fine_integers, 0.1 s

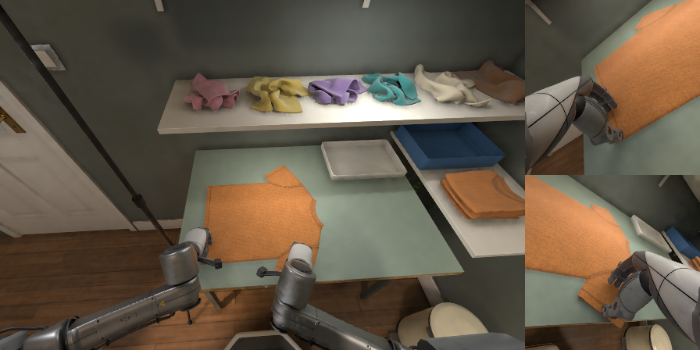R 377 -119 827, 0 0 -100, 91 -42 0, 45, tips 14 20 134, 25 81 136, 6 81 135, -11 82 131. L 441 166 827, 0 0 -100, -100 -1 0, 45, tips 14 -21 134, 25 -81 136, 6 -82 135, -11 -82 131. Base. Camera 130 -4 1575, 65 -4 -76, -6 -100 0
37678,-11918,82665,26434,16944,-17,4476,1358,2033,13439,2470,8129,13562,636,8128,13507,-1122,8217,13135,44128,16633,82657,-22378,22045,-50,4468,1361,-2057,13446,2459,-8125,13576,632,-8166,13519,-1118,-8220,13134,0,0,0

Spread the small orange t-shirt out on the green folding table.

37673,-11983,82267,26356,16898,48,4487,1365,2039,13472,2482,8139,13559,634,8174,13506,-1126,8226,13131,44114,16584,82251,-22325,21994,-194,4465,1332,-1992,13382,2455,-8119,13578,630,-8170,13547,-1123,-8229,13130,11,-18,7
